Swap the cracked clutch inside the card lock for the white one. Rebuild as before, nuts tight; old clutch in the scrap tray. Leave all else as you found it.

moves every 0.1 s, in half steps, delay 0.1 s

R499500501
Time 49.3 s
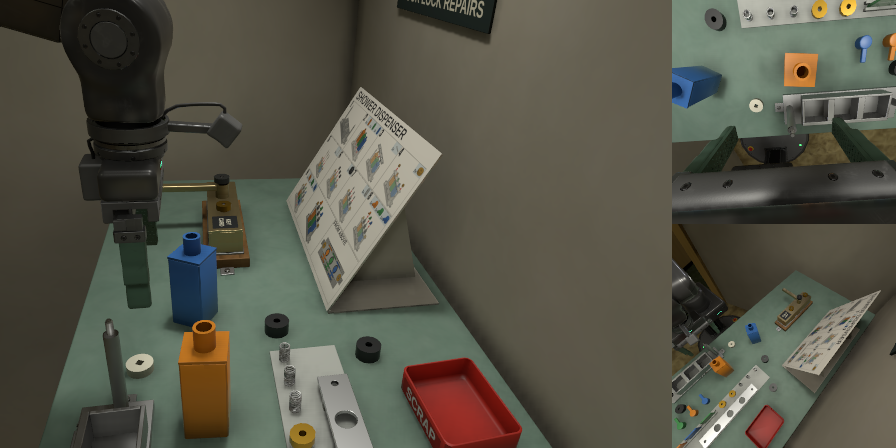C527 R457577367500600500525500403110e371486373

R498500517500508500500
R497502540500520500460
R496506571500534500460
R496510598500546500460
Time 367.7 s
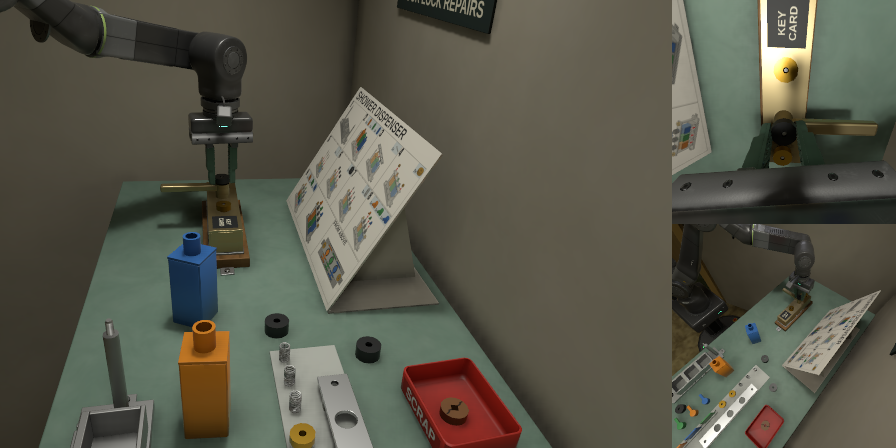C527 R453601487500600500406500465037e389511428

R497498497500504500500
R497494497
R497474497500498500500
R494450495500488500540
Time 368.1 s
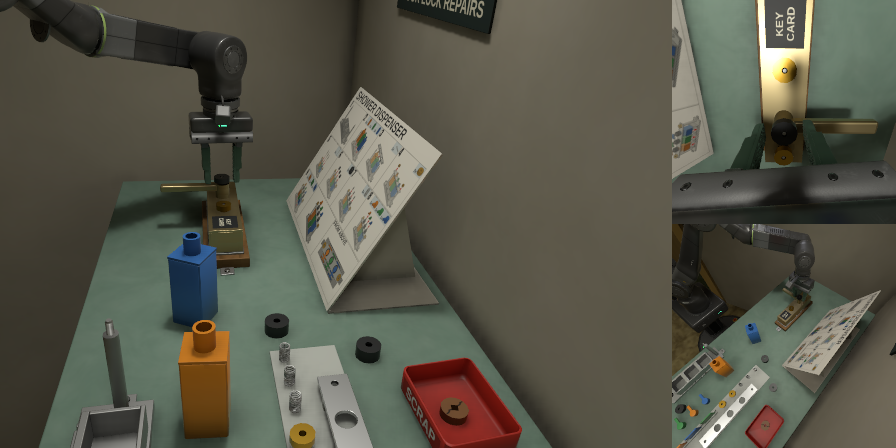C527 R453600486500600500406500467043e389511428

R480434480500454500540
R468428464500418500540
R459434456500398500527
R458444454500392500500
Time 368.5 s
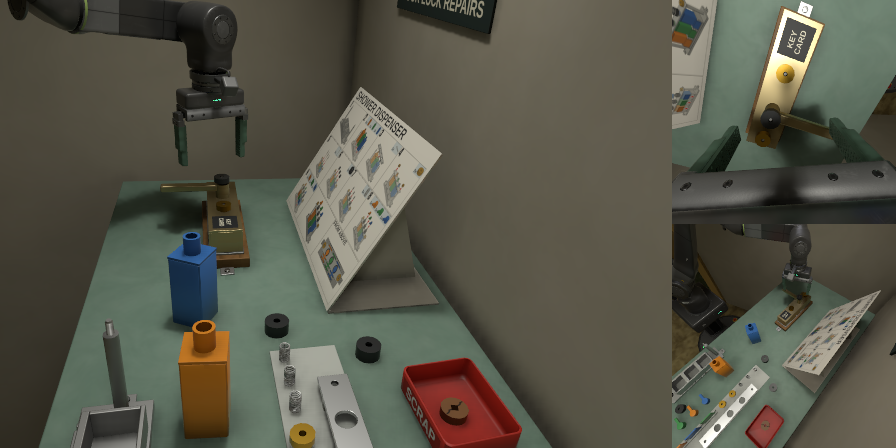C527 R449587482500600500427500432110e384505422

R458456454500390500500
R459462456500390500500
R459470456499392501500
R462478458499402501500
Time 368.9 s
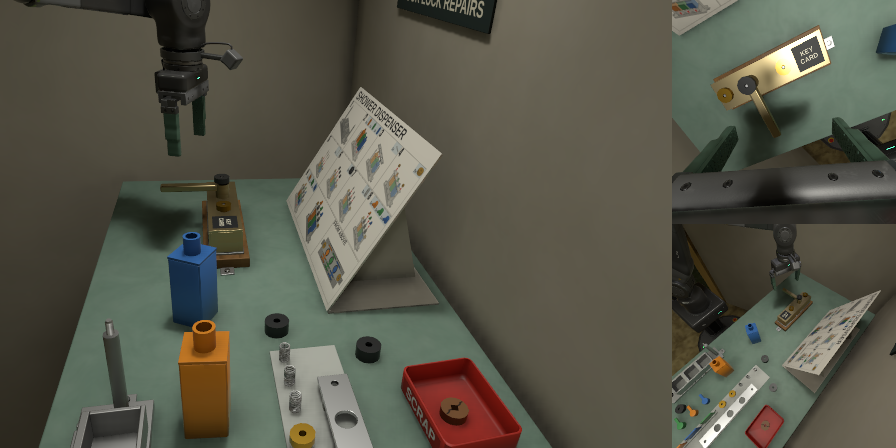C527 R440578473501600500499500400110e376497412

R476488473500438500500
R491494489
hold
hold
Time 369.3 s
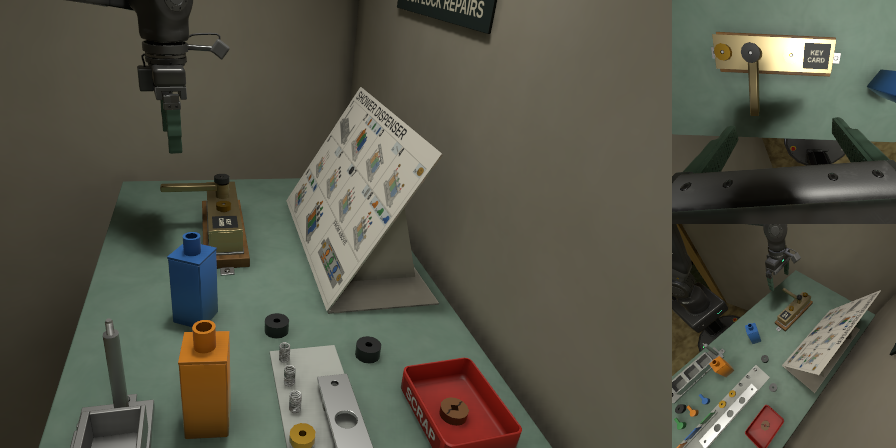C527 R436576468501600500536500407110e371493406

hold
hold
hold
hold
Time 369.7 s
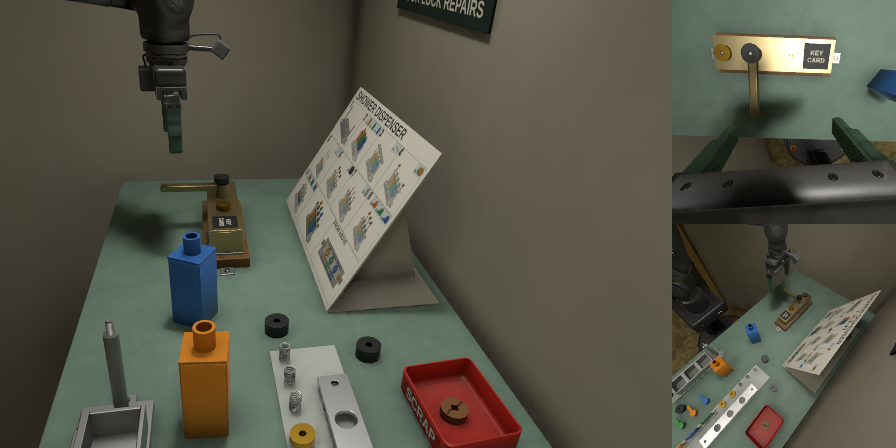C527 R436576468500600500535500406110e371493406

hold
hold
hold
hold
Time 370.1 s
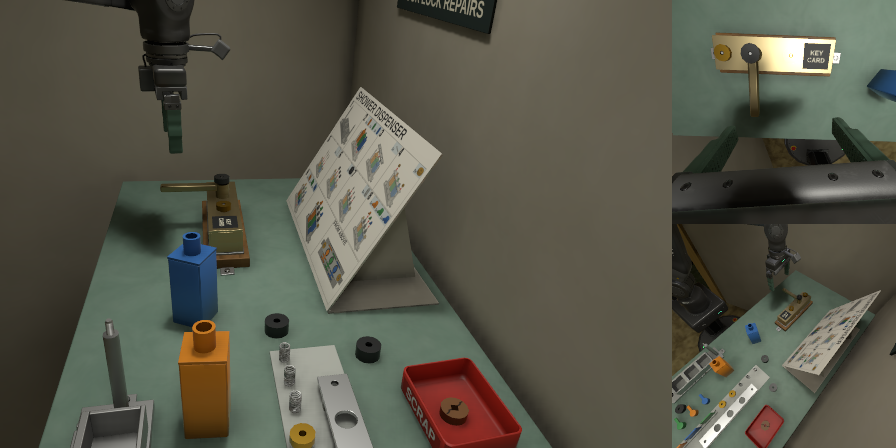C527 R436576468500600500535500406110e371493406

done
